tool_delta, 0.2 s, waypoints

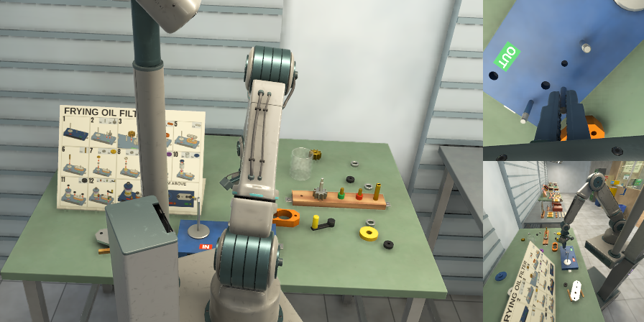R 62 972 1235, 1 100 -1, -69 1 72, 6. Base. Camera 1060, 2 54 84, 100 -4 0

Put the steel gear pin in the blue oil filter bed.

R520498514500501500494 B500500500
